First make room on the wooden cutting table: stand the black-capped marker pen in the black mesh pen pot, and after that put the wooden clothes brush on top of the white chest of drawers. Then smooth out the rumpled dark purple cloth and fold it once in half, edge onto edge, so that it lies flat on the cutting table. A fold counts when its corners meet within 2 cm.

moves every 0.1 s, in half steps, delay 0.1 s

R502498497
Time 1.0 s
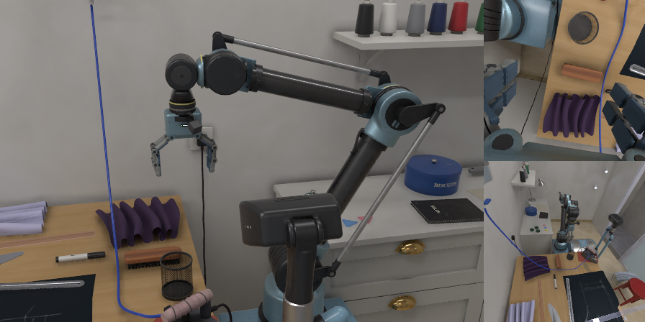C522 R466628560499600500402499478120

R499500497500500500460
R492506497500496500460
R481516497501490498460
R464528501499482497460
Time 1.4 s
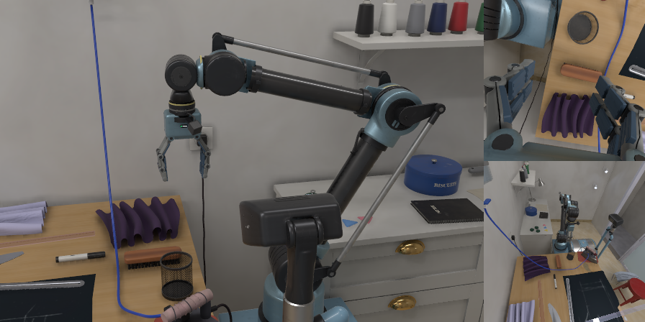C522 R465629560500600500403500475071

R448542503498472496475
R437552505498466496500
R433554505498466496500
R433556505498464496500
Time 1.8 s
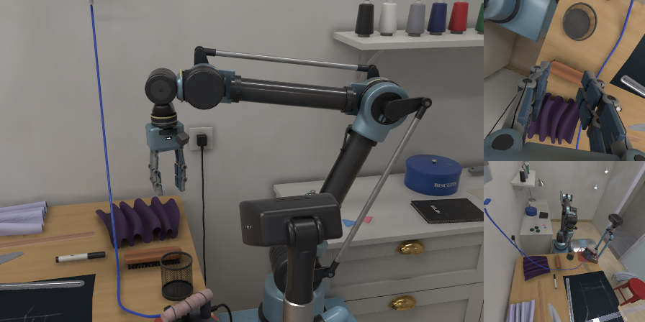C522 R452640562503600498411502454046

R433556505498464496500
R432556507498464496500
R432554507498464496500
R432554507498464496500
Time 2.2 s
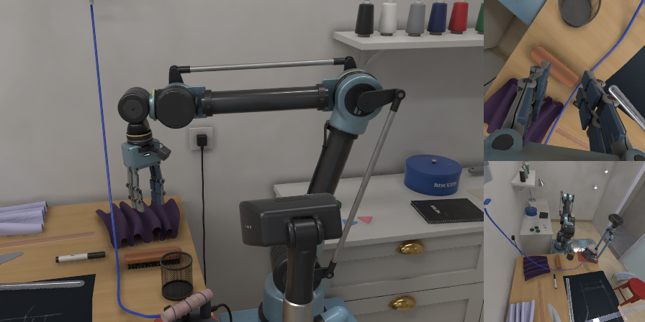C522 R437652564507600497427503432046

R430556505498464496500
R429554507498464496500
R431552508499464494500
R431552508498464496500
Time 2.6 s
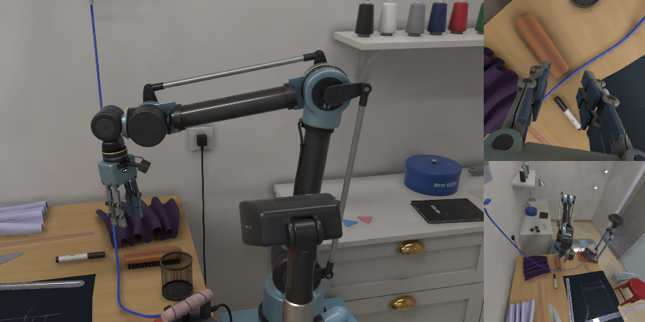C522 R424663566511599498445504416046

R428550509498464496500
R428548509498464496500
R427546511498464496500
R426544512498466496500
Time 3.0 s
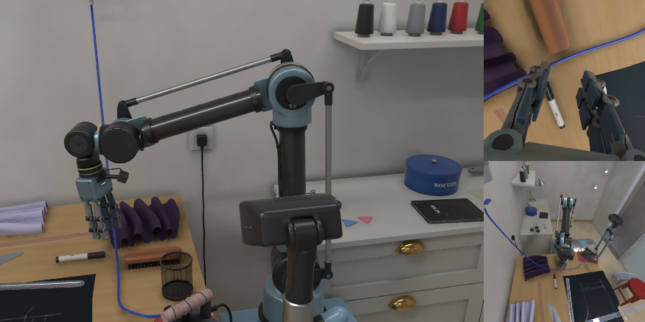C522 R407676569515599499473503404046

R425544514498466496500
R424542516498464496500
R422540515498464496500
R425536514498466496500
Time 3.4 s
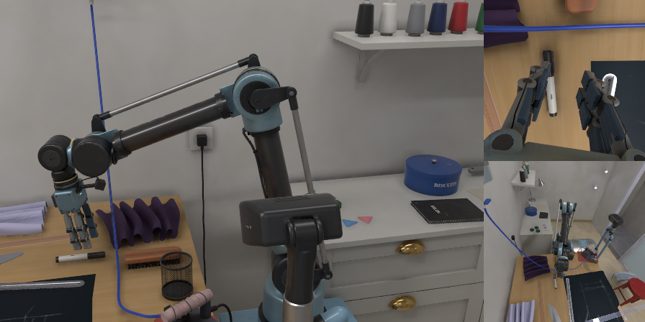C522 R393684573518598501496502400046

R429534514498468496500
R442526513499472497500
R458518506500480500500
R477508502500490500500
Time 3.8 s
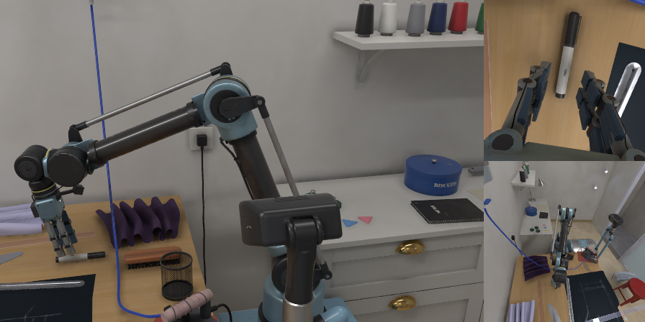C522 R378692576520598504520500402046

hold
hold
hold
hold
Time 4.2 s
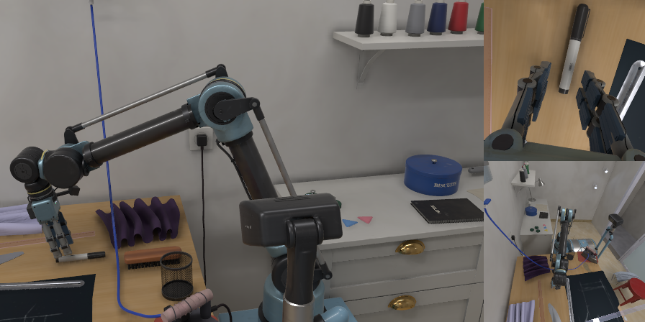C522 R377692576521598505521500402046

hold
R500498496
hold
hold
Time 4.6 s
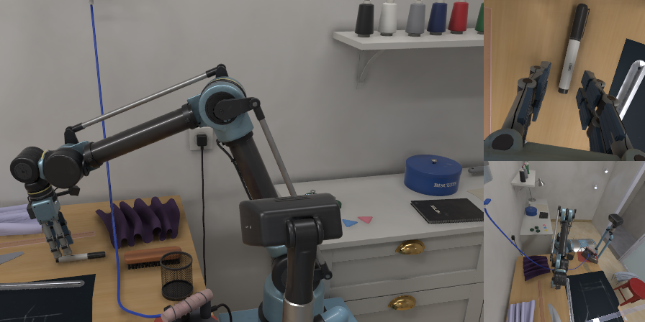C522 R377692576520598505521500402046

R501498498
R500500496
R500504493
R498506492
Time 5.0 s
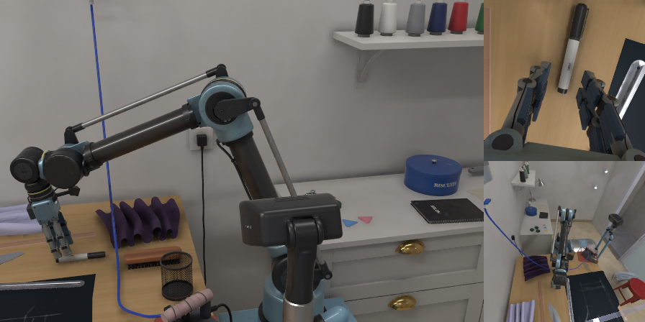C522 R377692576520598505521500402046

R500508493
R500508493
R500510496
R500510496
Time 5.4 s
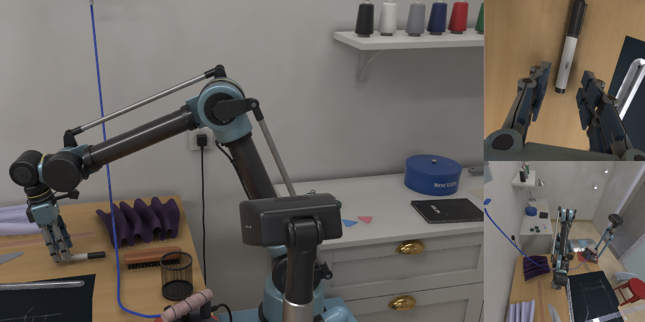C522 R377694574520598505521500402046

R499510497
R499508497
R500510500
R501510498
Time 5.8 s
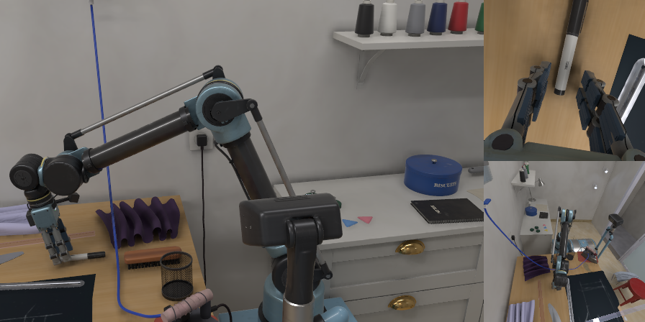C522 R377696574520598505521500402046

R501510498
R499510497
R499510497
R501508498
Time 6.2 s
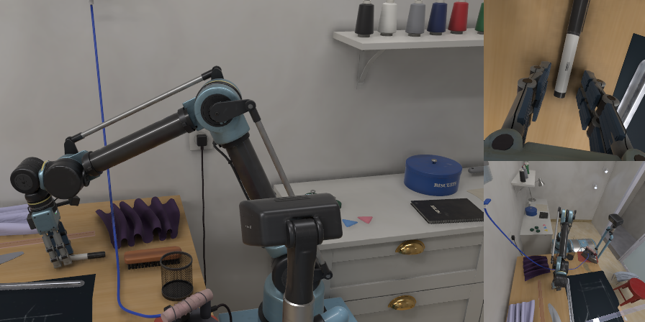C522 R377699574520598505521500402046

R501498498
hold
hold
hold
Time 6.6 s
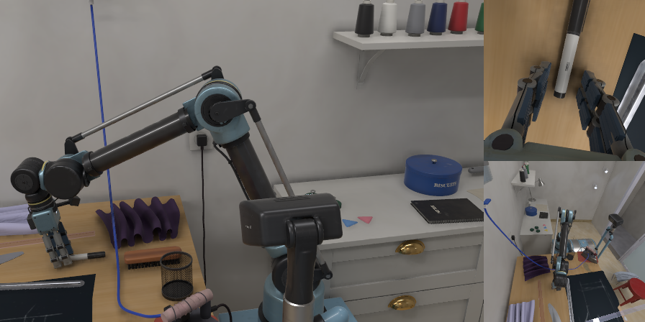C522 R377699574520598504521500402046

hold
hold
hold
R501496498
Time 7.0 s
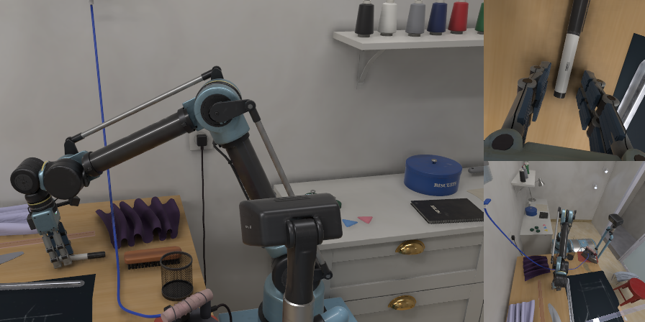C522 R377699574520598505521500402046

hold
hold
hold
R499498497500500500460
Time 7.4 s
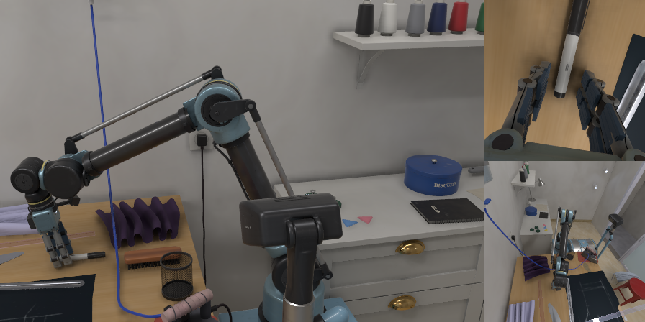C522 R377699574520598505521500402046

R499498497500500500460
R499498497500500500460
R501500498500500500475
hold
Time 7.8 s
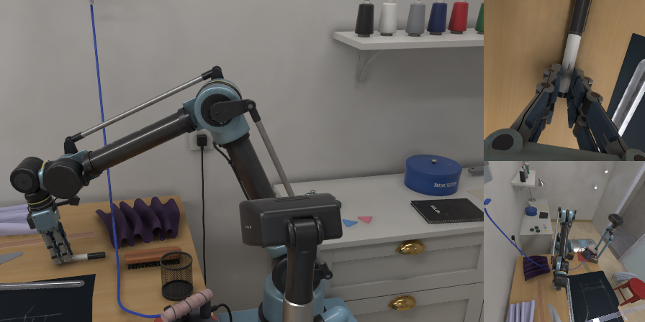C522 R377699574520598504521500402016

hold
R502488497499498502500
R504470493497496505500
R510446488494494510500
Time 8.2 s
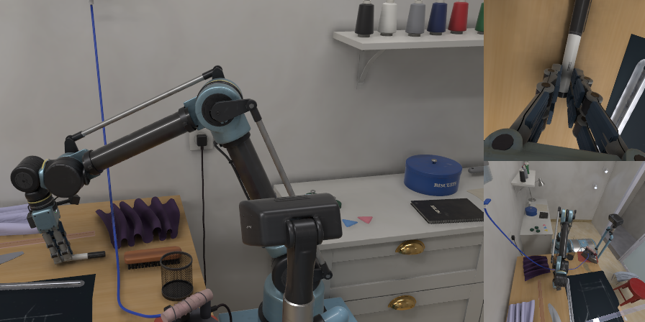C522 R377697574520598504522499402016

R518422483490492515500
R531408477487488518500
R547408471484486521500
R562418466482484524500
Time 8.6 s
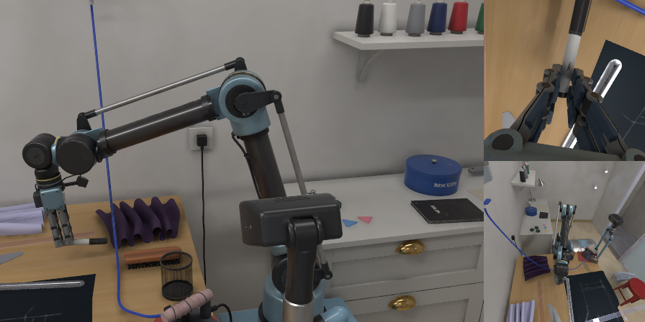C522 R382680570509600497529495405016

R574428462481484526500
R582438460479484525500
R588444459479484525500
R590448460479482525500
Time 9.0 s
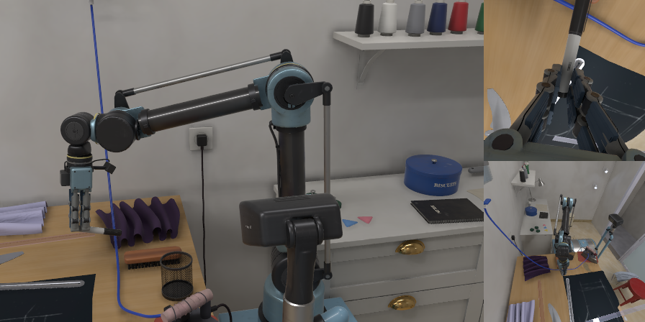C522 R400664561489598481543488411016

R591450461482482524500
R590450460482484524500
R591450458479484525500
R590452460479482525500
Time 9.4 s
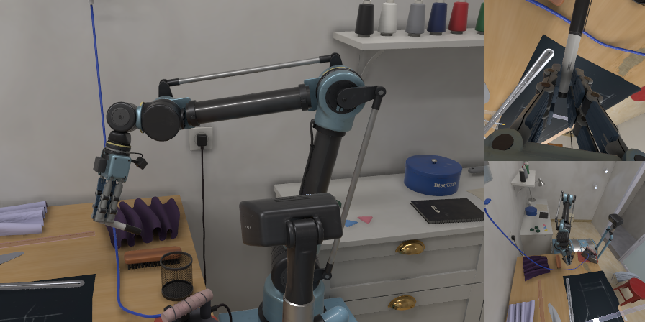C522 R417654554476592469555486418016

R587458460479482525500
R582464460479482525500
R580472460478482527500
R573478463478480527500
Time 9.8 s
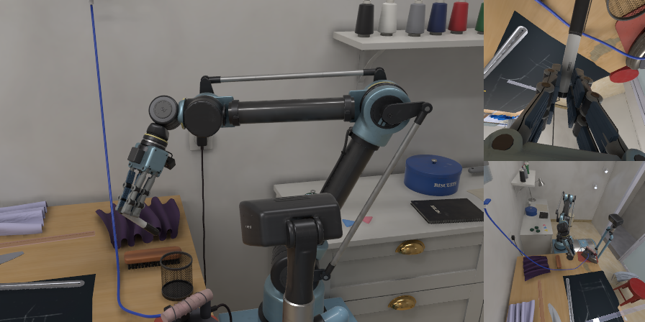C522 R435645546464580452568487428016

R569486466478480527500
R566494466479482525500
R563500469481482526500
R555506469481482526500
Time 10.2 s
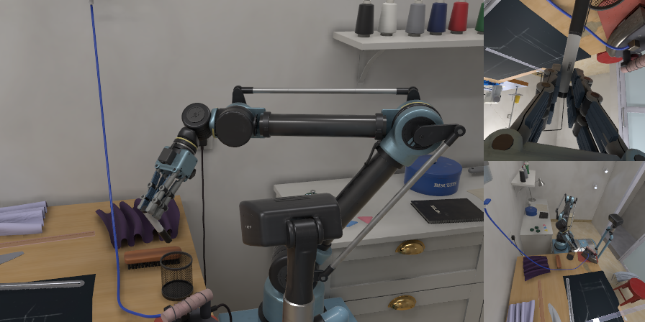C522 R451643539457562434580493441016

R549510472479482525500
R540510478483484520500
R527508484489488514500
R516506489495494508500
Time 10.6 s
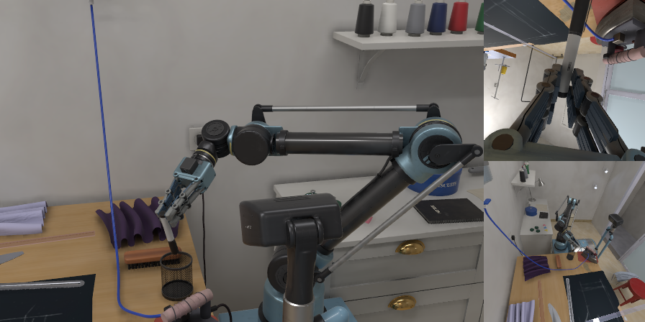C522 R459645535456548424586499449016

hold
hold
hold
hold
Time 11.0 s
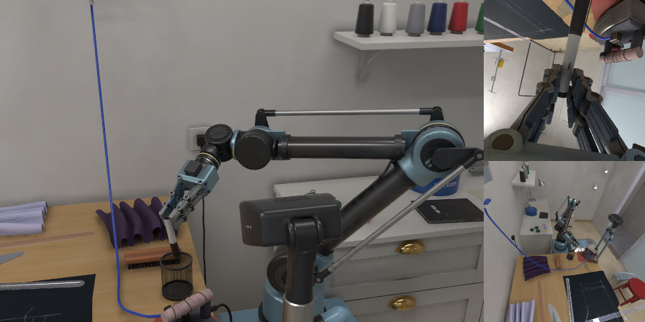C522 R461645534456545422587500451016

hold
hold
R499500494
hold
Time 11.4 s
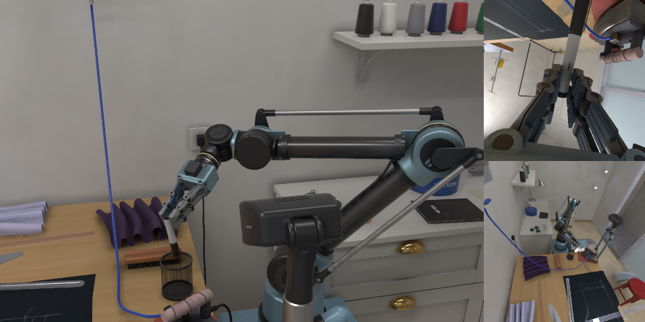C522 R461646534456545422587500451016

R499500494
hold
hold
R500518500
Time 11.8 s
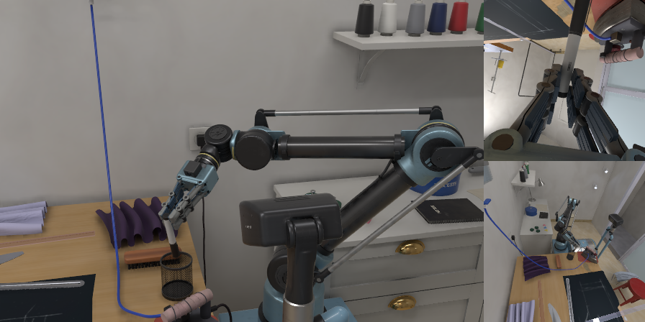C522 R461646534456545422587500451016

R501538503
R503554507
R504564509
R502570511
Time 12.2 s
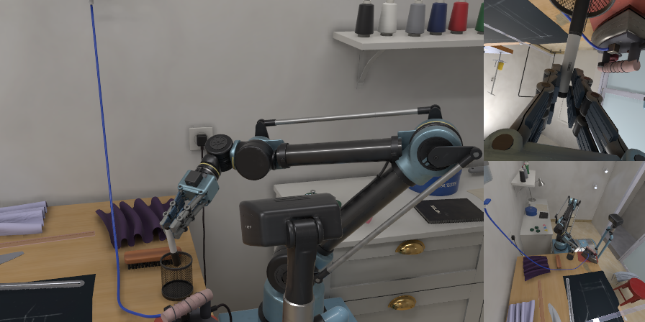C522 R461655536456545422587500451016

R502568511
R504560509
R505550508
R502536504
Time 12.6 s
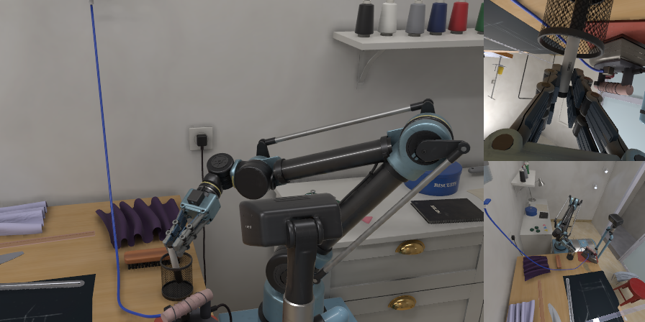C522 R462670539456545422587500451016

R502524501
R501512498
hold
hold
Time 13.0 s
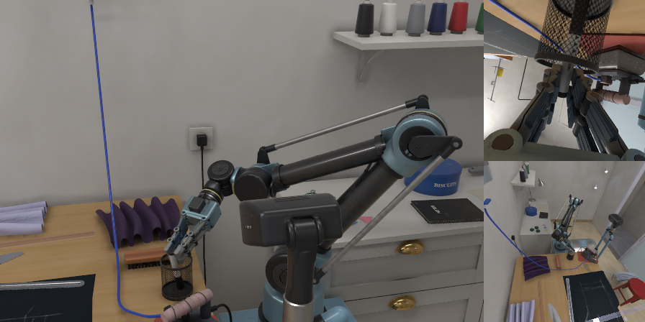C522 R462673540456545422587500451016

R502498497500500500500
hold
hold
hold
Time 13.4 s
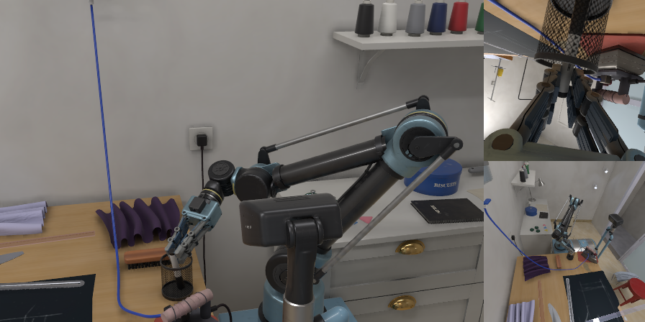C522 R462673540456545422587500451016

R499498497500500500520
hold
hold
hold
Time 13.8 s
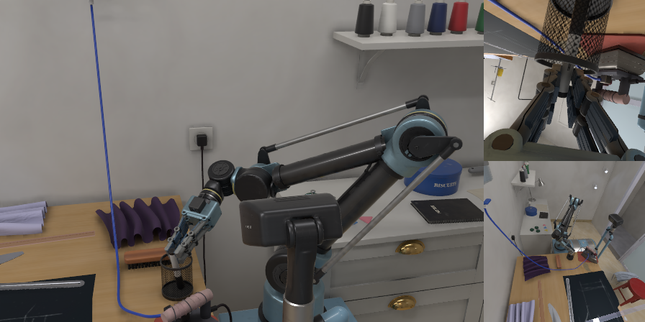C522 R462673540456545422587500451017

hold
hold
hold
R503488502501500498500
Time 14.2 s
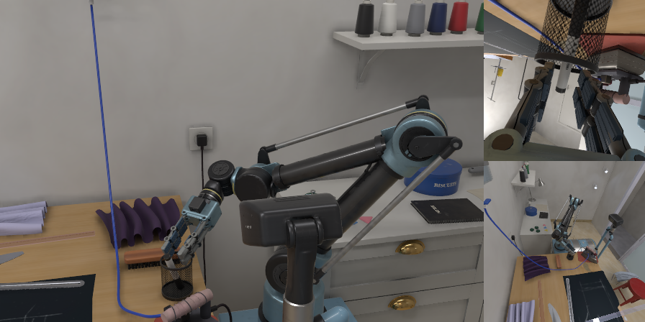C522 R462673540456545422587500451036

R508474514
R511460528503502495500
R509450539508508491500
R500454538512514484500
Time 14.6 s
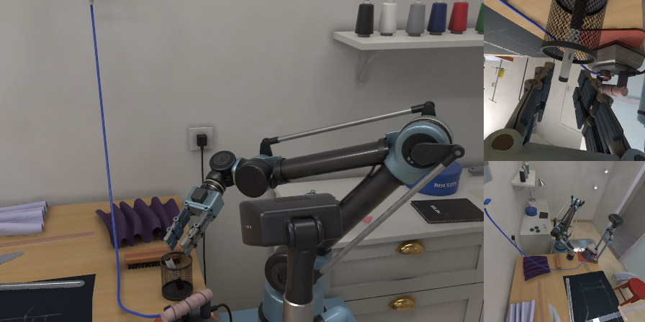C522 R464666546456549425586499449036

R489466533517518477500
R482478529519520474500
R479486525519522474500
R479490522519522477500
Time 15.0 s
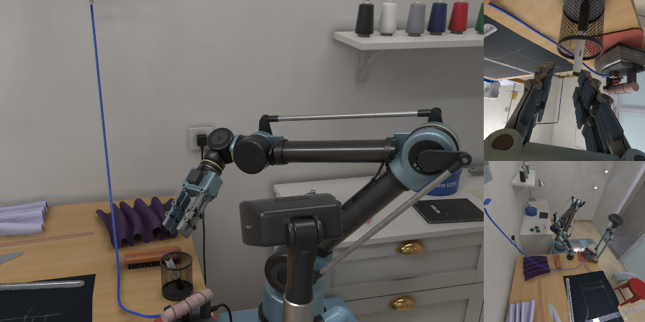C522 R462661553456563436578492438036

R478492519519522477500
R478494519521522475500
R477496518521522475500
R477500518518522476500
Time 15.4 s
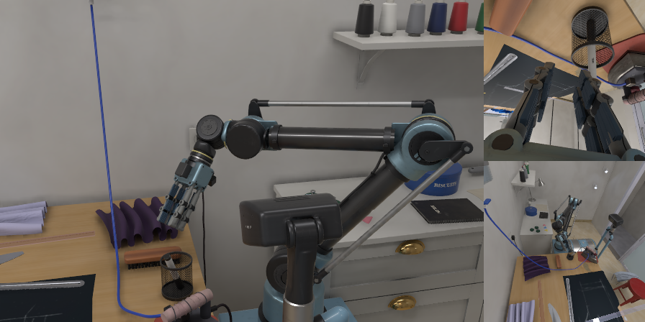C522 R457660558461580455564488424036

R477504518518520476500
R477510518521520475500
R477514518521522475500
R477522521519522477500
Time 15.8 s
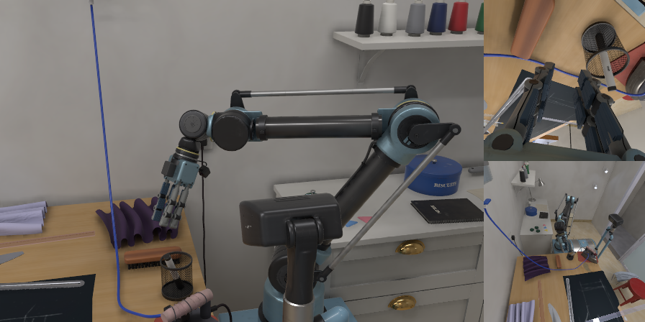C522 R452661562470590470551488415036

R477528521519520477500
R477536521519520474500
R475544520519522474500
R475550520518520476500
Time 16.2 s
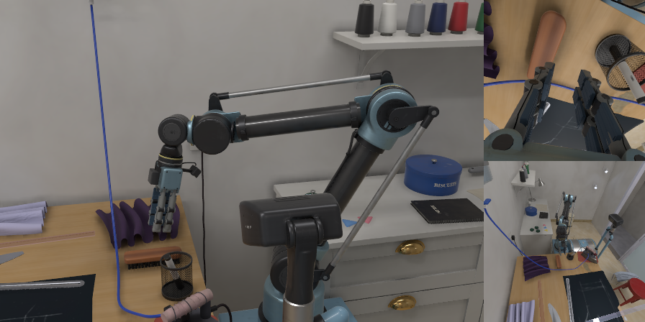C522 R447670568486598488533493406036

R477554518518518476500
R482548517515516481500
R486534510510510488500
R494518506506506494500
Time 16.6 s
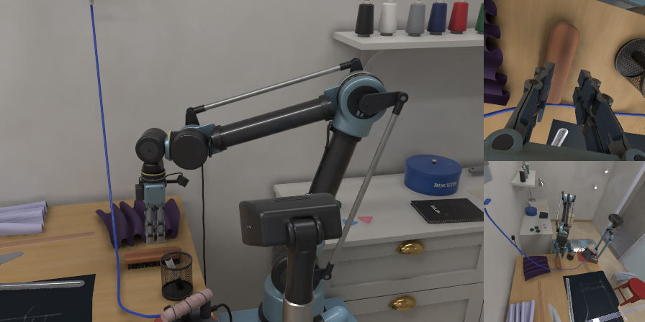C522 R443680572499600499522499402036

hold
R501500498501500498500
hold
R499498497500500500540
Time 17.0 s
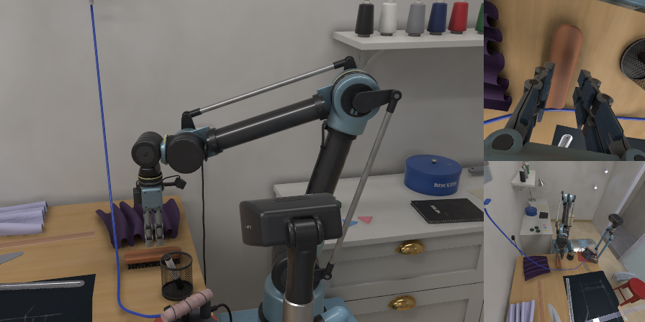C522 R442681573500600500521500402036

R498510496
R494526498
R491538499
R493542500
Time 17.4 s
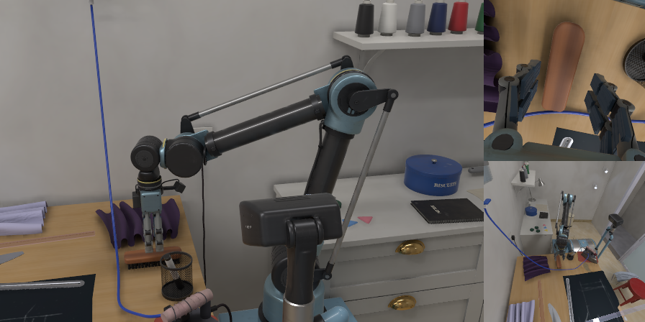C522 R441685573500600500521500402076

R497544498
R499544497
R499540497
R499536497
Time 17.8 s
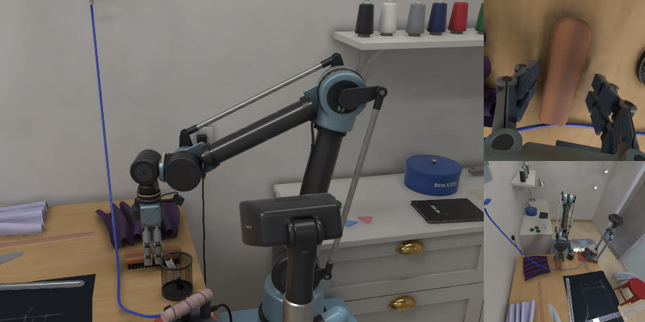C522 R441696573500600500521500402076

R499522497
R499508497
hold
hold
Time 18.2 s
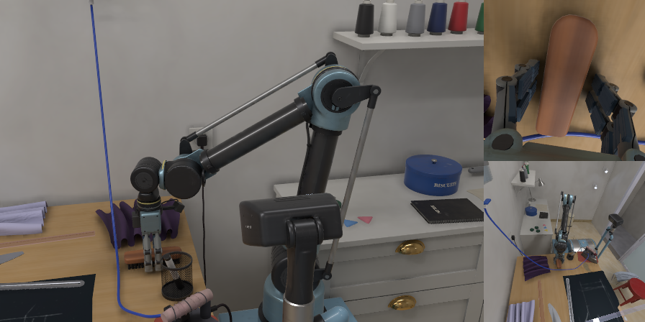C522 R440699573500600500521500402076

hold
hold
R501498498
hold
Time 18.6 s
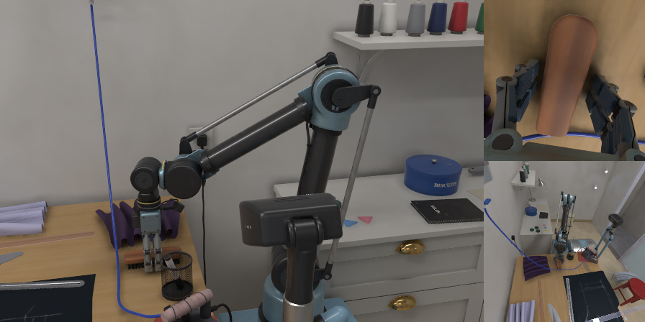C522 R440699573500600500521500402076

R500498500
hold
R501498498
hold
